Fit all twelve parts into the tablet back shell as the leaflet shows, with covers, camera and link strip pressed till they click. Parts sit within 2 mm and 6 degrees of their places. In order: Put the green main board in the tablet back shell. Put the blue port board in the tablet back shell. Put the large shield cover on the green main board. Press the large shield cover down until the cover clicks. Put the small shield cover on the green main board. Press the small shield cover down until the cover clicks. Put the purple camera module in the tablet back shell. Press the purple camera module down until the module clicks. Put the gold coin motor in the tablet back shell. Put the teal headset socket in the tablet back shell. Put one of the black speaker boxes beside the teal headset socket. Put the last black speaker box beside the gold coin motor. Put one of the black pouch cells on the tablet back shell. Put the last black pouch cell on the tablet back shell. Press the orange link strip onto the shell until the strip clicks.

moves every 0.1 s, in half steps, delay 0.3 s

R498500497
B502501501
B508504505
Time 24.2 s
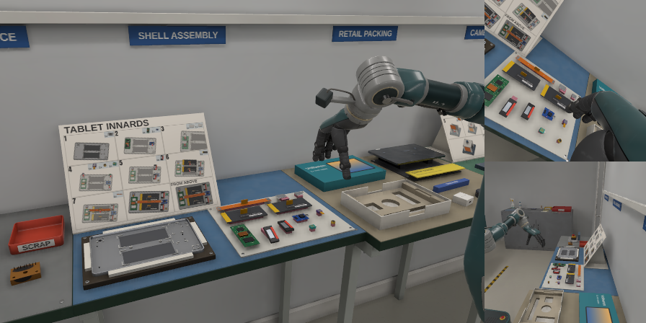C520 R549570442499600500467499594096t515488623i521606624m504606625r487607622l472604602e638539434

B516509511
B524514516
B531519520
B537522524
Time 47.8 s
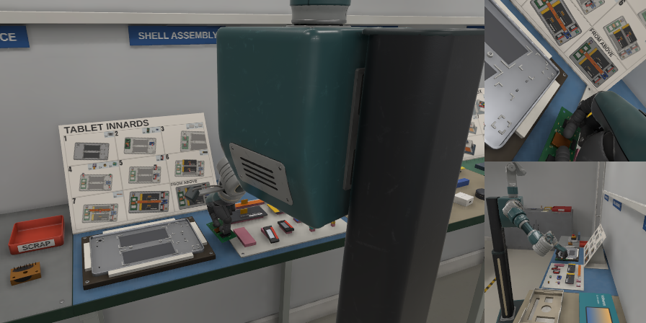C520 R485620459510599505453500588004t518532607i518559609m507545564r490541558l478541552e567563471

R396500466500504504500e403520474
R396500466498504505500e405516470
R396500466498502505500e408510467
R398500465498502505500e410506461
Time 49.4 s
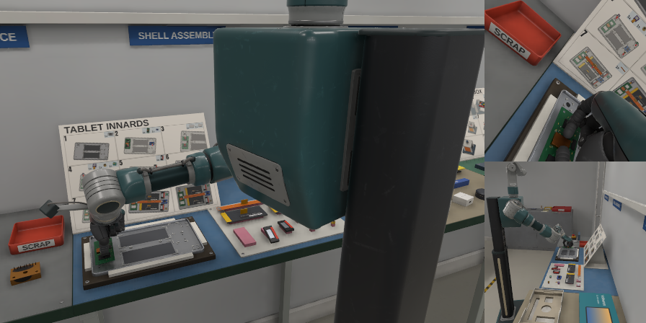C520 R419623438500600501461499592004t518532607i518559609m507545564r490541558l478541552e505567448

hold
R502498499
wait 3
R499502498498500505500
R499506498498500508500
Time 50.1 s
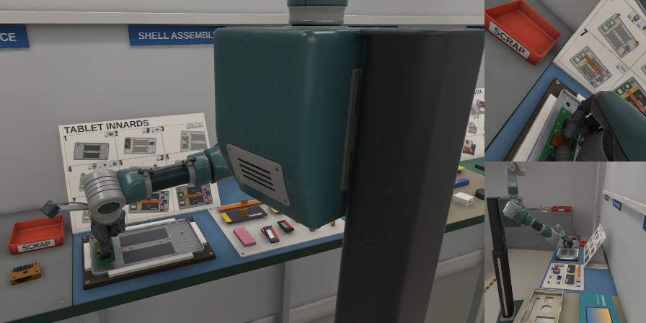C520 R419623438500600501461499592004t518532607i518559609m507545564r490541558l478541552e505567448

R502508499498500508500
R502508499499498507500
R502508499500498504500
R499506498
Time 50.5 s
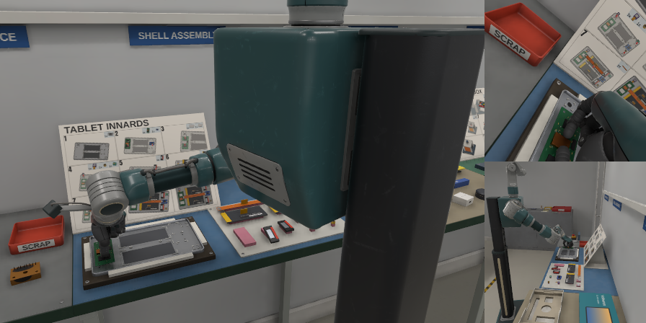C520 R418624438496600500461499592004t518532607i518559609m507545564r490541558l478541552e506568448

R499506498
R501504497
hold
R502500499
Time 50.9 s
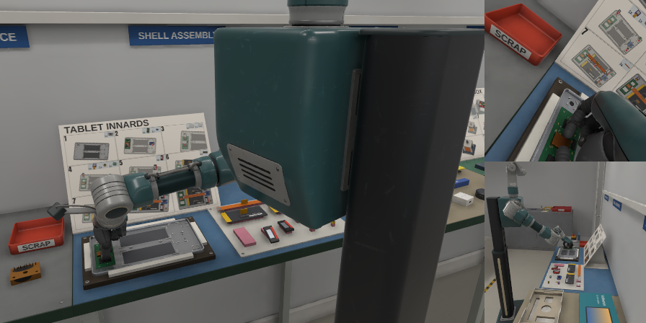C520 R418626438493600499460498592004t518532607i518559609m507545564r490541558l478541552e508569449

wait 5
R502502499
hold
hold
Rt500501499i500497498
R502504499t499500500i500499500
Rt500499500i500501500
Rt500498500i500502500
Rt500497501i500503500
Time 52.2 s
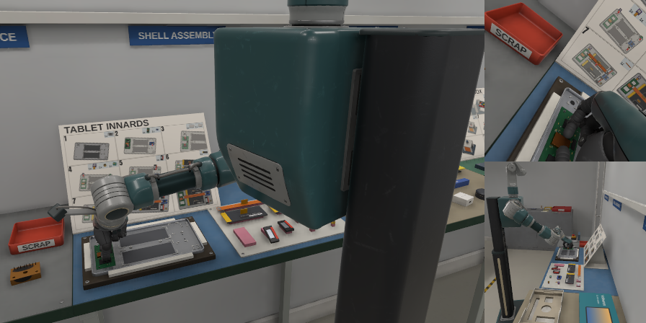C520 R418626438493600499460498592004t518532607i518559608m507545564r490541558l478541552e508569449

Rt500496501i500503500
Rt500494501i500504500
hold
R499500498
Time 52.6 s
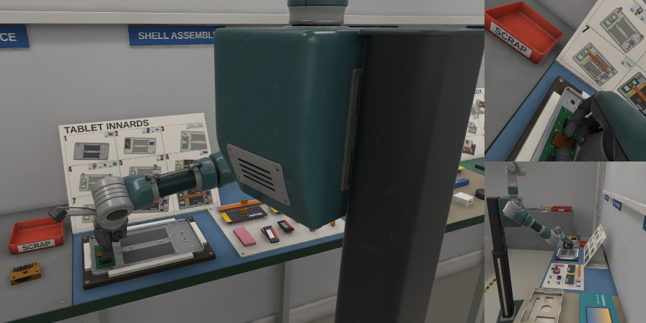C520 R418627439493600499460498592007t518531606i518561608m507545564r490541558l478541552e508569449

R499492498i499501501
R503480498t499499500i499500500m499499510r500499508l500498507
R515468503t500503498i500497498m499499509r500499507
R530464508t500507497i501494497m500500504r500500502l500499502
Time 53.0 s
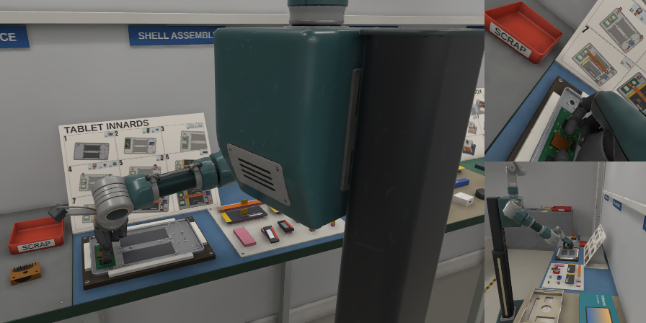C520 R418626439493600499460498592012t518527607i518564608m507545564r490541558l478541552e508569449

R555474520t500502500i500501500m500500503r500500502l501500502e543494540
R576488529t500500501m500500502e564496549
R591498536l500500502e578500550
R598500537501502497500e585500546
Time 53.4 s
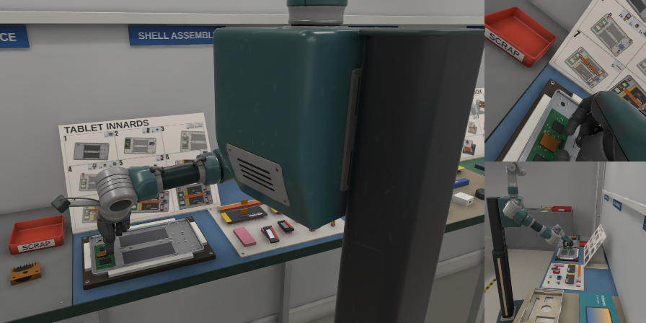C520 R421621439493600499460498592008t517529605i518562607m506543572r490541564l478539558e511568452

R600500536e590496541
R599500534e594492537
R597500535499500498500e596488533
R597500535500500496500e596482529
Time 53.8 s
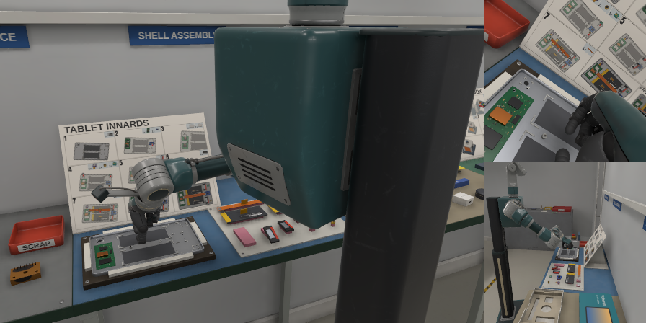C520 R440619447494600500461497592010t517529606i518564608m506543574r490540566l479539560e527568463

R597500535e599476525
R597500535e603472520
R598500537e605466515
R600500536501500497500
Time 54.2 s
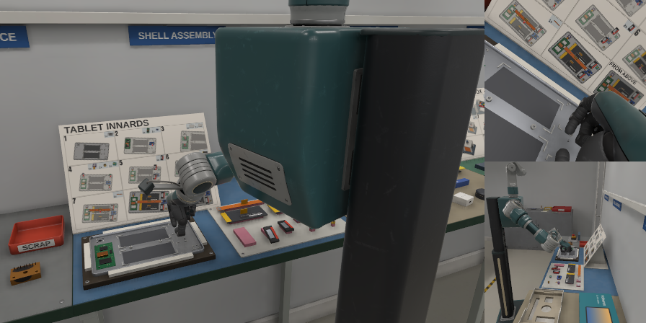C520 R462619455495600500461498592010t517529606i518565608m506543574r490540566l478539560e548565470

R599500534
R597500535501500497500
R597500535
R598498537499500498500e594434484
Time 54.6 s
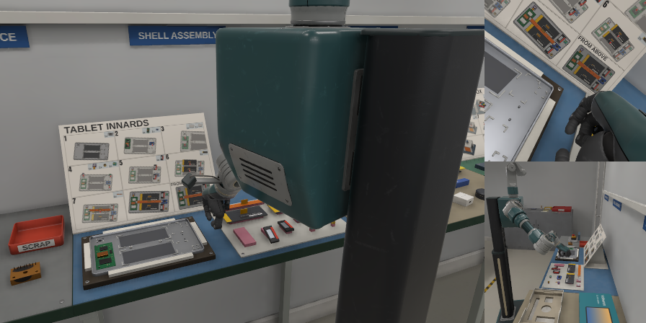C520 R483619464496600500461498592010t517529606i518565608m506543574r490540566l478539560e571558473

R598498537
R597498535499500498500
R597500535501502497500
R597500535
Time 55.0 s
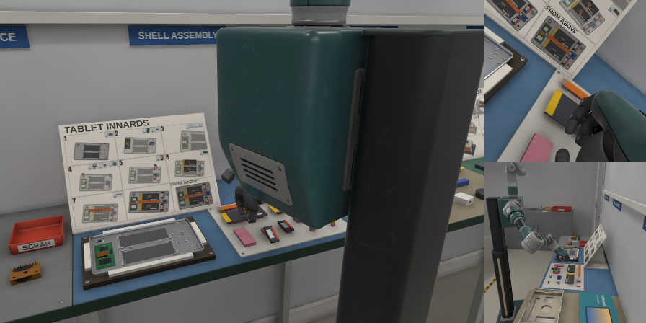C520 R505619472497600500461499592010t517529606i518565608m506543574r490540566l478539560e592547471

R592498533
R584498531
R569502525501500497500
R554508518
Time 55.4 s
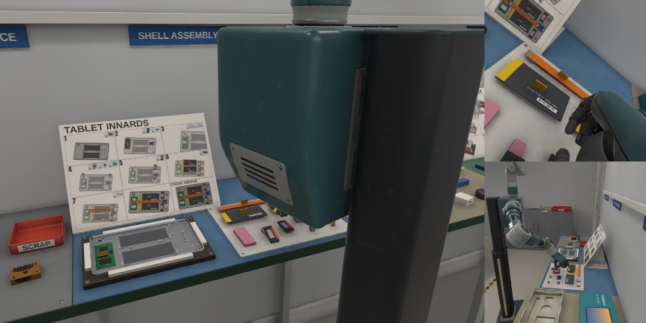C520 R526620480499600501461499592010t517529606i518565608m506543574r490540566l478539560e610533464

R531514510
R514516504
R503510498
hold
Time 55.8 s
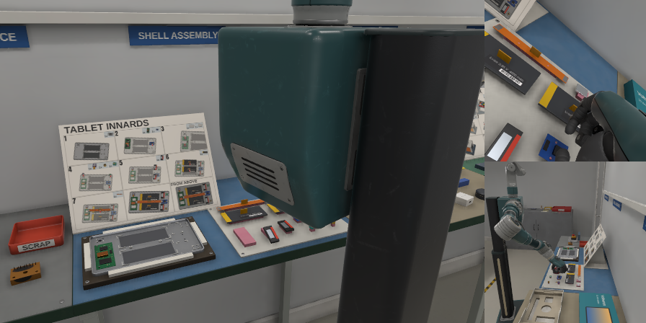C520 R541620486500600501461499592010t517529606i518565608m506543574r490540566l478539560e618523457

hold
hold
hold
hold
hold
